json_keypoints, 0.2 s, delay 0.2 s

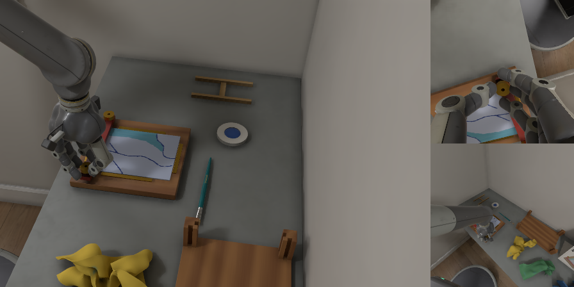R 480 -43 67, 0 0 -100, -69 72 0, 21, tips 0 -22 175, 30 0 176, 0 23 179, -30 5 177. Base. Camera 474 -864 905, 26 67 -69, 95 -30 6
{"arm": {"points": [480.4, -43.3, 187.2, 494.5, -57.6, 67.1, 466.1, -27.8, 67.3], "thumb": [0.0, -22.0, 175.3], "index": [30.3, 0.5, 175.9], "middle": [0.0, 22.5, 178.6], "ring": [-30.3, 5.3, 176.7]}, "base": [0.0, 0.0, 0.000]}

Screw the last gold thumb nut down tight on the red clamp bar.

{"arm": {"points": [480.4, -43.1, 184.1, 489.5, -52.3, 64.1, 471.2, -33.0, 64.2], "thumb": [0.0, -16.8, 173.7], "index": [30.3, 0.6, 175.8], "middle": [0.0, 14.2, 176.2], "ring": [-30.3, 5.9, 176.8]}}
